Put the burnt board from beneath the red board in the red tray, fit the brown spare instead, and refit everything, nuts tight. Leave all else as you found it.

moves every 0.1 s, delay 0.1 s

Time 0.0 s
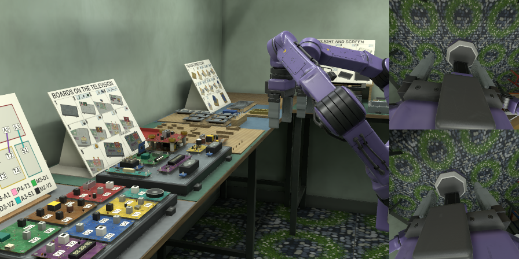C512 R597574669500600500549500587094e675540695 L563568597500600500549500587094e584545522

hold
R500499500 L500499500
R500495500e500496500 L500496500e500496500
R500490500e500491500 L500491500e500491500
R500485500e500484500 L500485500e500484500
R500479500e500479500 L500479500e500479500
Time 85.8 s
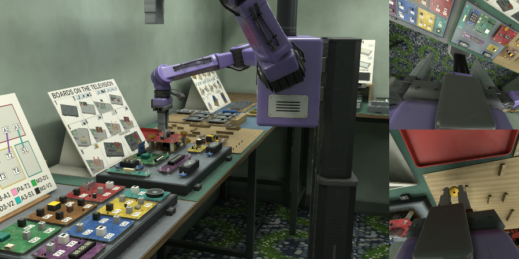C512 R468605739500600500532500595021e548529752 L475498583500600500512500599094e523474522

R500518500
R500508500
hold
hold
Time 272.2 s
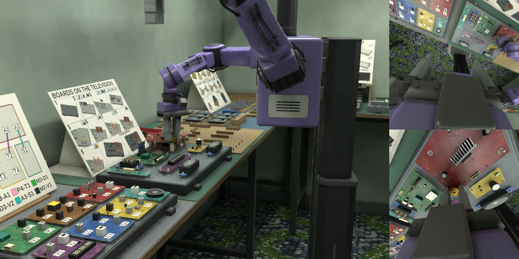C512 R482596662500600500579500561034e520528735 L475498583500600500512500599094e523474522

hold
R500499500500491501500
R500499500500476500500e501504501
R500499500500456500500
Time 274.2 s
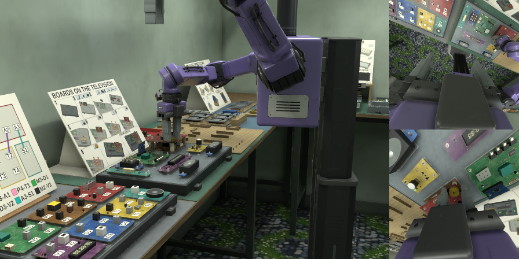C512 R481596662500600500437500423033e523545734 L475498583500600500512500599094e523474522

R500500500500417500500
R501501500500417500500e505518496
R500500500500417500500
R500500500500417500500e505519495
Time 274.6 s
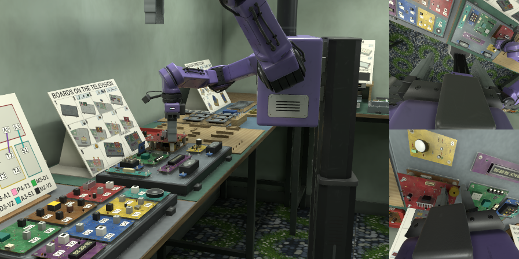C512 R481596662500600500521500402033e524549733 L475498583500600500512500599094e523474522

R500500500500417500500
R500501500500422500500e505518495
R500500500500431500500
R500500500500448500500e504513496
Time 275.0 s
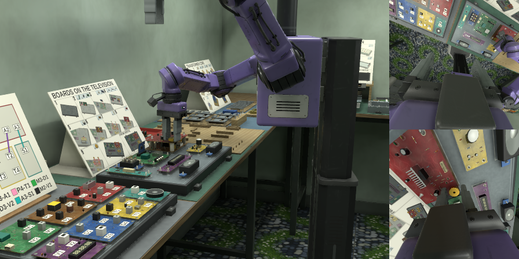C512 R481596662500600500588500453033e525554732 L475498583500600500512500599094e523474522

R500500500500469500500
R500500500500485500467
hold
hold
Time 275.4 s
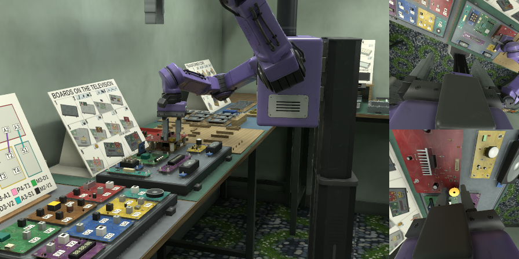C512 R481596662500600500599500488022e526557731 L475497583500600500512500599094e523474522

hold
R500500500500509500500
R500500500500524500500
R500500500500543500500e498491504
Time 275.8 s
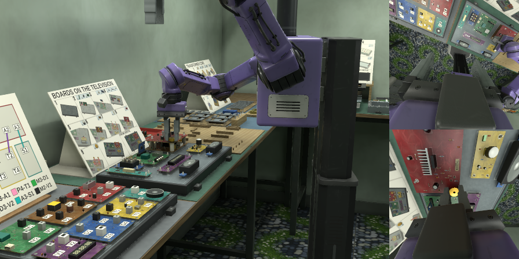C512 R481596662500600500599500485021e526557731 L475498583500600500512500599094e523474522

R500500500500561500500
R501500500500573500500e497487505
R501500500500580500500
R501500500500582500500e497486505
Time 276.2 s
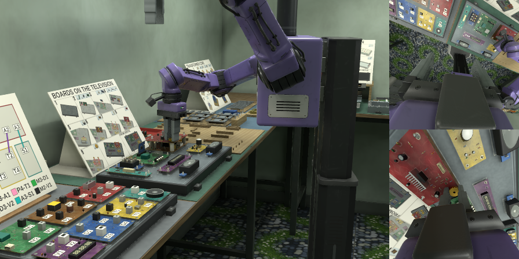C512 R481596662500600500570500429021e525554732 L475498583500600500512500599094e523474522

R501500500500583500500
R501500500500583500500e497486504
R501500500500583500500
R501500500500583500500e497486503
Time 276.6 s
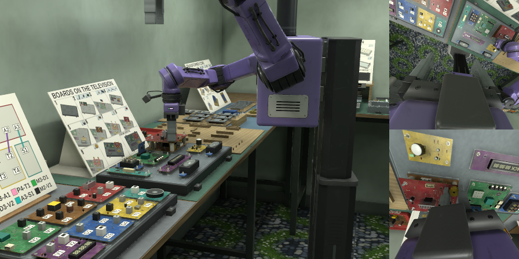C512 R481596662500600500489500401021e524549734 L475498583500600500512500599094e523474522

R501500499500583500500
R501500499500583500500e497487502
R501500499500583500500
R501500499500582500500e497488501
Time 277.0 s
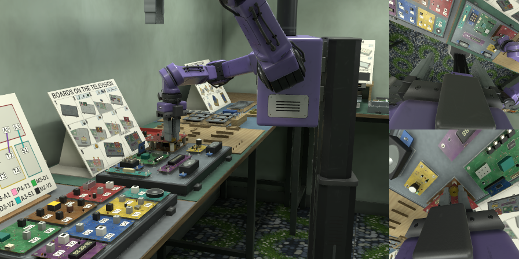C512 R481596662500600500415500447021e523544735 L475498584500600500512500599094e523474522

R501500499500583500500
R500500499500583500500e497487501
R500500499500583500500e498487502
R500500499500583500500
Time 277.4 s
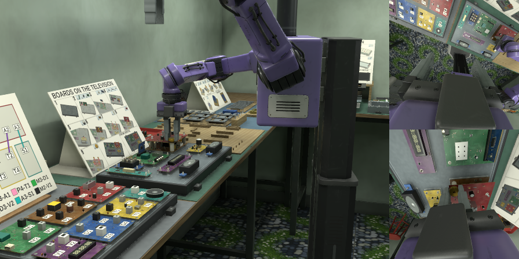C512 R482596662500600500406500533021e522539735 L475498584500600500512500599094e523474522

R500500499500583500500e497486500
R500500499500583500500e498487501
R500500499500583500500
R500500499500583500500e498488500
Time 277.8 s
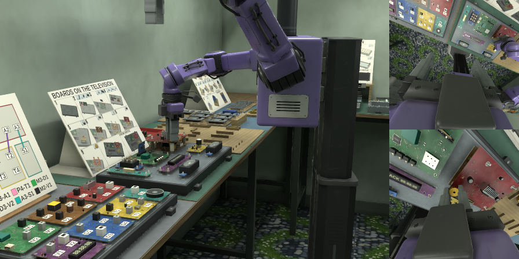C512 R482596662500600500467500594021e522535736 L475497584500600500512500599094e523474522

R500500500500583500500
R500500500500578500500e498489499
R500500500500569500500
R500500500500552500500
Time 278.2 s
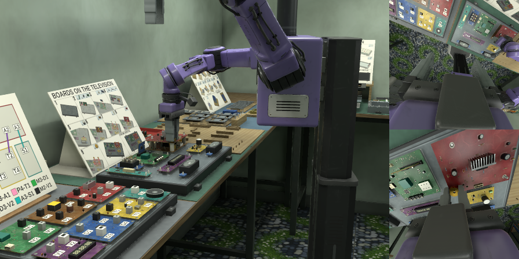C512 R482596662500600500551500586021e521531735 L475498583500600500512500599094e523474522

R500500500500531500500
R500500500500515500500
hold
hold
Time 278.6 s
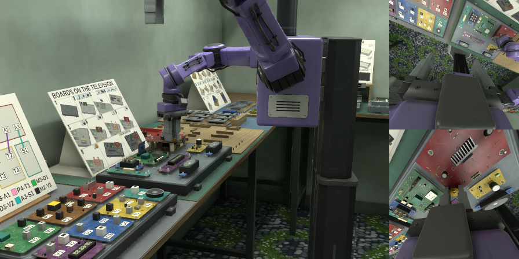C512 R482596662500600500578500562021e520528735 L475498583500600500512500599094e523474522

hold
R500500500500500500512
hold
hold
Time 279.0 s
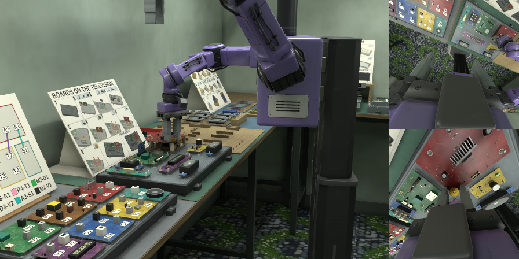C512 R482596662500600500579500562033e520528735 L475498583500600500512500599094e523474522

hold
R500500500500497500500
R500500500500484500500e500506499
R500500500500467500500
R500500500500447500500e502513501
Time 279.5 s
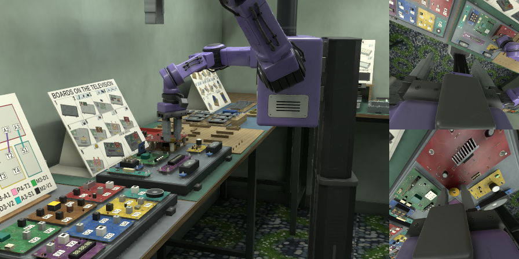C512 R482596662500600500574500567033e520528735 L475497583500600500512500599094e523474522

R500500500500432500500
R500500500500423500500e502515500
R500500500500419500500
R500500500500418500500e502516499
